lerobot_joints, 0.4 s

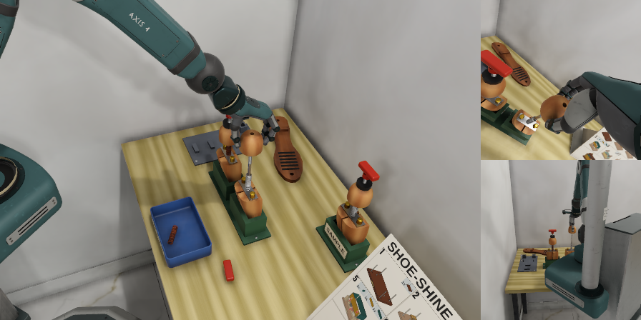R joints 42 23 117 3 0, 468 -351 1067, 0 0 -100, 74 -67 0, 48, tips 15 14 124, 22 77 126, 4 77 125. Torso joints 743. Base. Camera -187 -633 1687, 65 31 -69, 46 -89 4
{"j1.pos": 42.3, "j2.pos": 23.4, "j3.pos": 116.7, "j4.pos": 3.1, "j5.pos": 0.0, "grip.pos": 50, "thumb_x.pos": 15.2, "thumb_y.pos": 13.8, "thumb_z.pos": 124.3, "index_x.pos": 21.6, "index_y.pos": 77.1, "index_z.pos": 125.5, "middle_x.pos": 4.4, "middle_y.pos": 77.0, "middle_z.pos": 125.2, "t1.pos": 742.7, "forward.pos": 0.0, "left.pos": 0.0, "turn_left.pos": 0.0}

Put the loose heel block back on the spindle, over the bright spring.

{"j1.pos": 42.3, "j2.pos": 28.1, "j3.pos": 117.1, "j4.pos": -2.1, "j5.pos": 0.0, "grip.pos": 35, "thumb_x.pos": 16.1, "thumb_y.pos": 27.3, "thumb_z.pos": 123.2, "index_x.pos": 21.0, "index_y.pos": 67.9, "index_z.pos": 124.3, "middle_x.pos": 4.7, "middle_y.pos": 71.9, "middle_z.pos": 124.0, "t1.pos": 742.7, "forward.pos": 0.0, "left.pos": 0.0, "turn_left.pos": 0.0}
